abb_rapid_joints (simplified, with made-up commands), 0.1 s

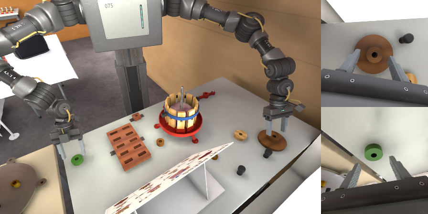R joints 81 47 -123 109 -37 -38 -40, 513 -326 52, 42 0 -91, 0 100 0, 70. L joints 73 52 -104 53 -37 5 -83, 641 579 65, 42 0 -91, 0 -100 0, 68. Torso joints 785. Base. Camera 1011 -44 669, -74 16 -65, 24 97 -3
T_ROB_R: MoveAbsJ [81.4,47.2,-123.0,108.6,-37.2,-37.6,-40.2], v10, fine, tool0;
T_ROB_R: g_MoveTo 70.2;
T_ROB_L: MoveAbsJ [73.1,52.1,-103.6,52.9,-37.3,4.9,-83.4], v10, fine, tool0;
T_ROB_L: g_MoveTo 68.0;
Set_torso [785.3];
Set_base [0.0,0.0,0.0];

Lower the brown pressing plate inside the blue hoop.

T_ROB_R: MoveAbsJ [81.4,47.1,-123.0,108.6,-37.3,-37.6,-40.0], v10, fine, tool0;
Set_base [0.2,0.0,0.0];
